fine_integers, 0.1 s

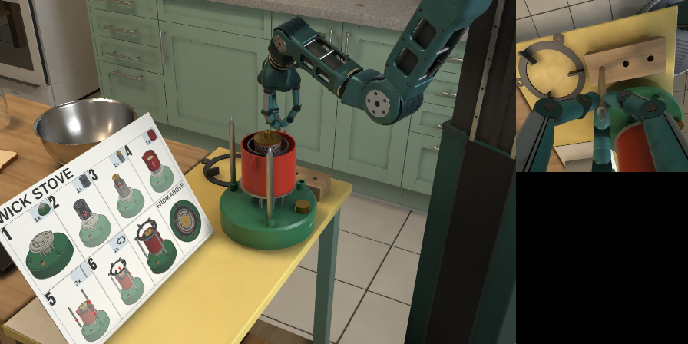R 90 -456 174, 0 0 -100, 32 95 0, 6, tips 0 -11 152, 10 6 152, -9 5 152. Base. Camera 903 501 817, -52 -67 -53, -78 62 -1
9011,-45617,17363,5162,30981,-7,554,0,-1108,15204,970,560,15239,-947,546,15244,0,0,0

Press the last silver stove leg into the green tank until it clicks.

9071,-45553,18851,5162,30981,-13,1421,0,792,14004,-1594,-919,13281,1623,-936,13277,-3,1,-1
